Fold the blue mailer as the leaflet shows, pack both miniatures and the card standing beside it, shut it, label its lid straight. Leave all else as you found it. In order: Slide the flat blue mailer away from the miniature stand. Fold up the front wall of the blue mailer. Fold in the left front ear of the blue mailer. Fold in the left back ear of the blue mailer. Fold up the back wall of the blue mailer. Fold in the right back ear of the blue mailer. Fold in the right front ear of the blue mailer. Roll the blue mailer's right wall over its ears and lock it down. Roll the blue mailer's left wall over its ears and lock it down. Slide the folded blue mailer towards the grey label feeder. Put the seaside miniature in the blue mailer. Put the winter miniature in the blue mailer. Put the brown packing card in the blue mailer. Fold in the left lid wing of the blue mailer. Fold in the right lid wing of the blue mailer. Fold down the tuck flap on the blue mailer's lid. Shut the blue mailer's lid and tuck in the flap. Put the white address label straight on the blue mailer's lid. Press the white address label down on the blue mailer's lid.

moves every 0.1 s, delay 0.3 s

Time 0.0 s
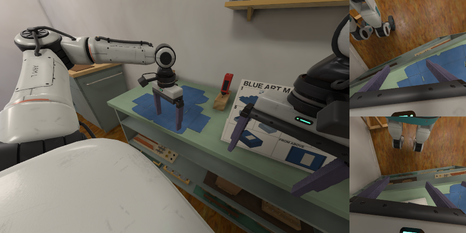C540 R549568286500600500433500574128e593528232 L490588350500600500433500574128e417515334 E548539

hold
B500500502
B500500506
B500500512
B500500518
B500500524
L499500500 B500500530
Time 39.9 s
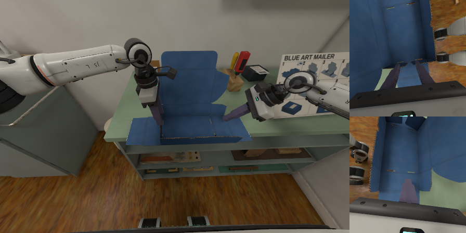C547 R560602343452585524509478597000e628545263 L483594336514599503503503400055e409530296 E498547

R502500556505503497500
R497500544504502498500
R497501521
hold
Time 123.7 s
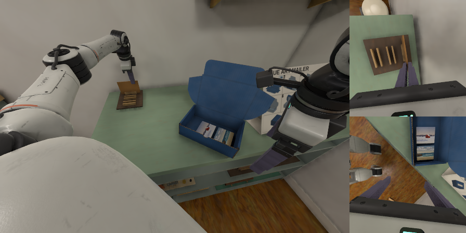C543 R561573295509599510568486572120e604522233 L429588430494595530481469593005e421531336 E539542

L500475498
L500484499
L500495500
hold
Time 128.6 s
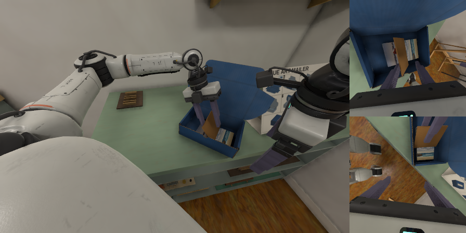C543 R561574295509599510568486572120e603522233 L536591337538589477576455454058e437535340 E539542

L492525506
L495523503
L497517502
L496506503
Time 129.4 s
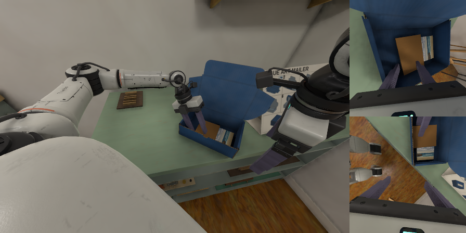C543 R561574295509599510568486572120e604522233 L527608342542587475575451455058e427542338 E539542

L490464511511519502506
L491470513513523503500
L490472515513523503518
L490472517513523503500
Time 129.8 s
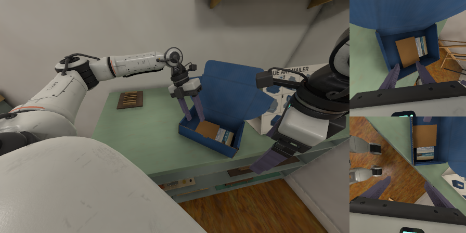C543 R561574295509599510568486572120e604522233 L522589346538590477570456444058e425537337 E539542

L490473519514523503513
L491473520514523503500e509483500
R502498503500500500497 L491473520513523503513
R514490518502497500507 L491474521513523503500
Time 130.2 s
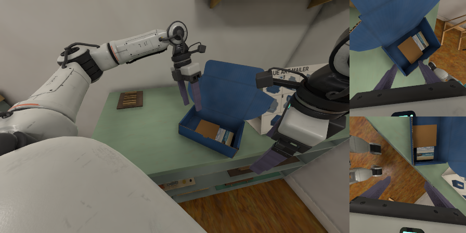C543 R561574295510599510568486572120e604522233 L517576353527595484545473415085e430531338 E539542

R526481534504494501490 L491476522513523503508
R531478540505494501500 L492479522513524503500
R532478541506494501500 L493482522512524503500
R532478542506493501500 L494486523511524503500
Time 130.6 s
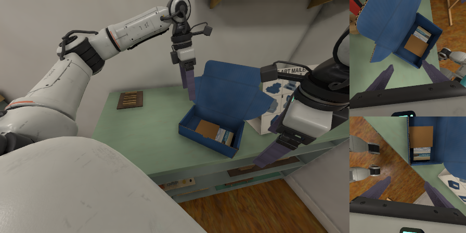C543 R565571300509599512565485574117e603522234 L513565362519598496512494401110e433524339 E539542

R531480543505493501500 L496491524511524503500
R527487541504493501500 L497498522509522503500
R523494539503493502500 L499504520507520504500
R518498531502494502500 L500505516505515503500
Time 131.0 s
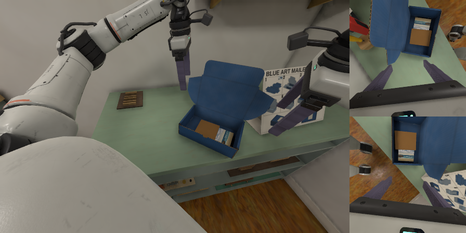C543 R579561319504598519558482579110e600519237 L510557372516598508475512404110e436521338 E539542

R509499515 L500502508503507501500
L500500502501502500500
hold
hold
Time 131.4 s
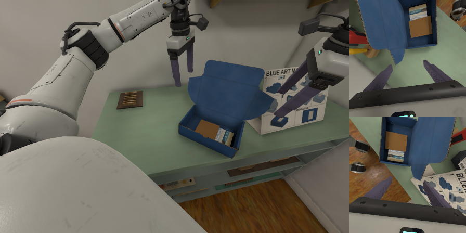C543 R588559333498598521551482584110e589518246 L509558380514598513450519415110e438521338 E539542

R500512504503499503500 L504511501
R500522506505498507500 L507522502
R501526507505498509500 L509526503
R499525507505498509500 L508524503500501500460
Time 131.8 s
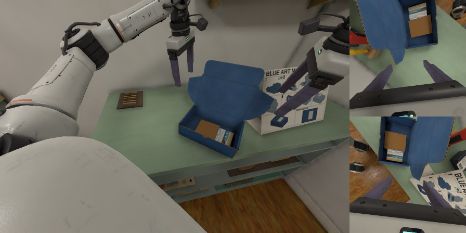C543 R588559333498597523551481584110e589517247 L510559380515598513449519416110e438521338 E539542

R499525506506499509500 L504514501500501500460
R500523506505499508460 L501504499500498500460
R500514503503499505460 L498501495500490498500
R499504501502501502460 L495502492499481496500e487498498
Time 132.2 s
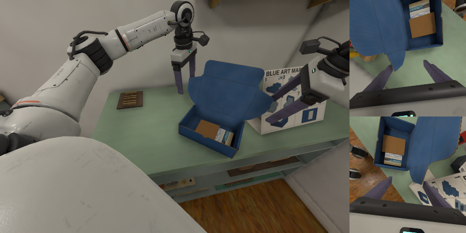C543 R587570336485594530551481584110e595526244 L513569381514598513449519416110e439525339 E539542

R496501496502510502460 L495502489499477495460
R494502492503519503460 L496503488499477495460
R492503490503523503460 L497503488498477495460
R490503490503523504460 L498503488498477494460
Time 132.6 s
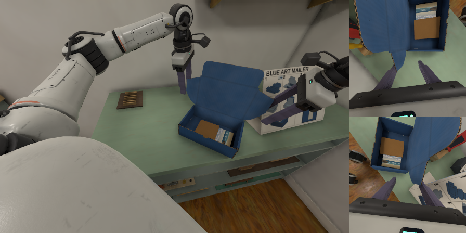C543 R587575337480591535554480582072e598532241 L512570379515598516467520408070e436525339 E539542

R489503492504523504460 L499503488498477494460
R489503493504523504468 L501503488498477495460
R489503494504523504500 L502503488498477495471
R488503495504523505500 L502502490498477494500
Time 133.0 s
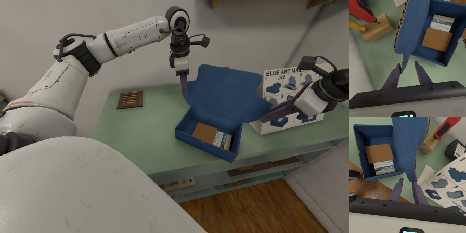C543 R584577333490588546579480557030e606535232 L511571373517597520504519402037e431526338 E539542

R487503497504523505500 L502503490499476495500
R486503498504522505500 L505503490499476495500
R490503498504523504500 L505503490499477495500
R491503499504524503500 L505502491498477495500
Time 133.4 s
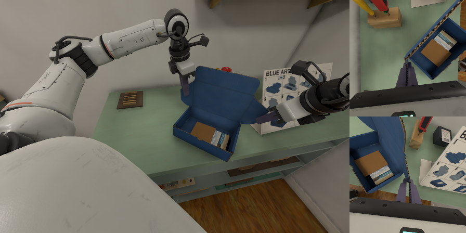C543 R579578330502585553595483524007e609536228 L511572368519596522540513409002e428527338 E539542

R490502501503525503500 L506502491498477495500
R490502502504525503500 L507502491497477494500e507496501
R490502503504524503500 L509502492497477493500
R490502504504524503500 L508503492499479492500
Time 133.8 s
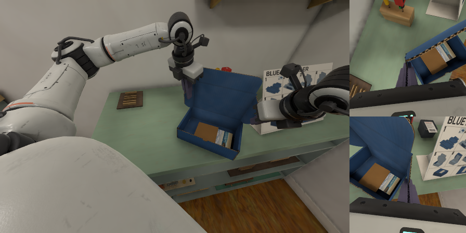C543 R573579330514582556599490489003e607536231 L514573364518595527570507429002e429527338 E539542

R490503504504524503500 L501509490507487490500
R490504503505522503500 L495515488515496487500
R492508498510514498500 L491520488519502488500
R494515493515505492500 L491522491518506492500
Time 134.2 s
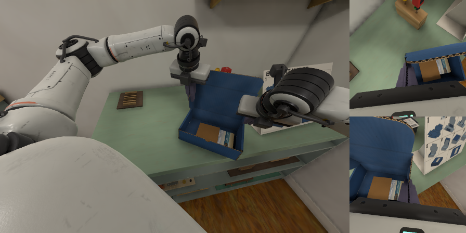C543 R568580331529579554589499454002e600537240 L517575360518593532589498455002e432526338 E539542

R498519490516499488500 L495516494510505497500
R501518492513496487500 L497510497
R502511497508497491500
hold
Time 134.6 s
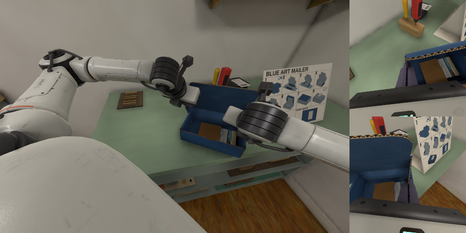C543 R564584330541564564581505442003e597541243 L514581356534575557588497452003e419533336 E539542

R501501501
hold
L499501500497500500518
hold
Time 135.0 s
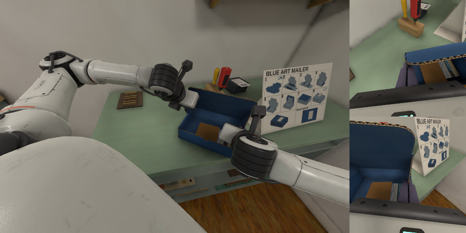C543 R564587328544554572584503447002e599545241 L514582356533575557587499451002e418534335 E539542

hold
L499501500498501500500
hold
L500500500
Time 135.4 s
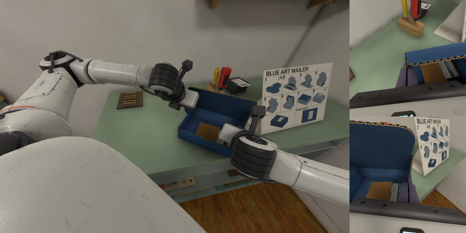C543 R564587328543554572584503447002e599545241 L514582356533576557587499451003e419534335 E539542

L499499498
L493492487
L486482474500501500500
L482473469498505504500
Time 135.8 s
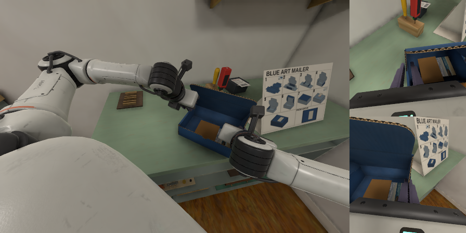C543 R564588328545554572584503446002e598545241 L513582355533577555587498450020e418534335 E539542

R501500500 L482467471497509509512e493480495
R502501500500499499500 L487458478496514512500
R502502499500498499500e503497497 L493449485495517514538
R502503498501498499500e504497496 L506447493496519515500
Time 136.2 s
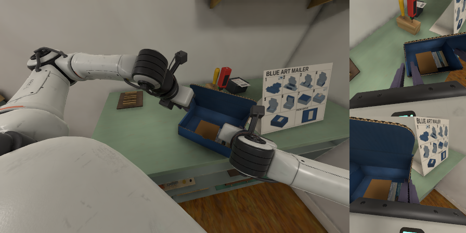C543 R564588328544554572584503446002e599545241 L507573344533579552584501446020e415531333 E539542

R502504498501498499500 L520451500496521515540
R502505498500498500500 L533461508496520514540
R501503498500498500500 L543472515497518513540
L549484518498518512523e557479502
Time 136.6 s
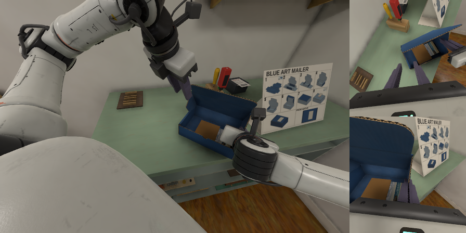C543 R565589327544553573585501448002e600544240 L507551339528588539565512425052e419520333 E539542

L551494520498518511500e554479496
R500502500 L548506520499518512500e554486493
L542516518499518512500
L525514511499512507500
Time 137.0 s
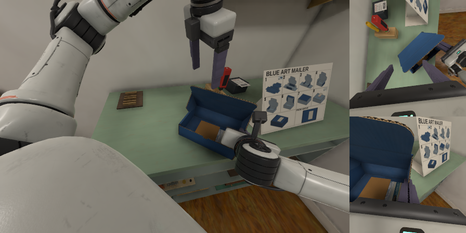C543 R566589327543552574587500450002e601544239 L526541345519594526537518409103e442509335 E539542

L508506505
hold
hold
L501501501501500500500
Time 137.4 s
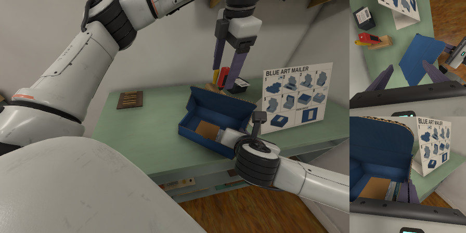C543 R565589327543552574587500450002e600544239 L540545351510597520515518403103e463506333 E539542

hold
L498505497500502500500
L493512492500506500500
L490516488499506500500
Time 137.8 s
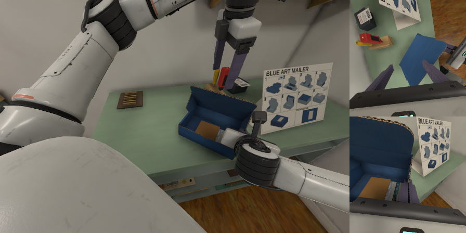C543 R566589327543552574587500450002e601544239 L540545352511597521515520403103e463506333 E539542

L490516485498503501500
L491516485498501502500
L492519487497500502500
L493522490497500502500
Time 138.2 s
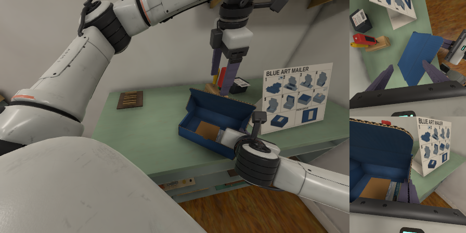C543 R566589327543552574587500450002e601544239 L537550348513597520508519402103e458509335 E539542

L495524493
L497524497499501502500
L499525501
L502524505
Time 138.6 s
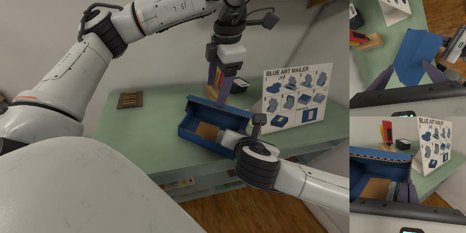C543 R565590327542551575587501451002e601545238 L534558343511598517509516402103e455512336 E539542

L504523509
L505519510
hold
L499501501
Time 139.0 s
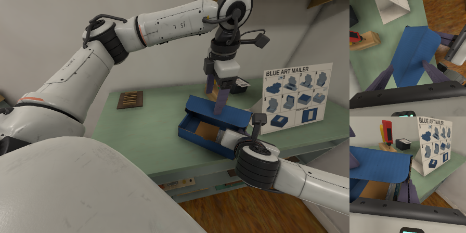C543 R565590327542552575587501451002e601545239 L535567343511598516508515401103e454516338 E539542

L495493495
L494487493
L496485494
L498488497
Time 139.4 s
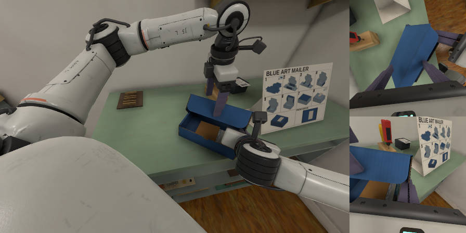C543 R566590327542553574587500450002e601544239 L535569344510598515507514401104e455518338 E539542

L499494499
hold
L500500500
hold
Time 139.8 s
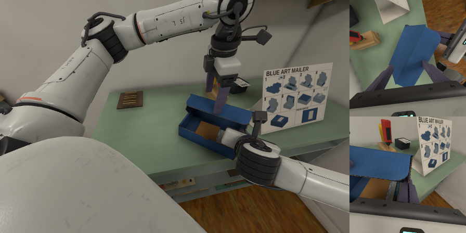C543 R566590327542553574587500450002e601544239 L534563342510598516508515401103e454516338 E539542

R500500500500500500520
hold
hold
hold
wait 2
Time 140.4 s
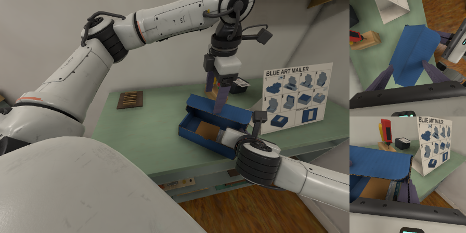C543 R566590327542553574587500450012e601544239 L534563342510598516508515401103e454515338 E539542

R496498493495500503500
R489495480487500508500
R497493473485499510500
R520494474490497508500
R536495486494492508508 L499503497
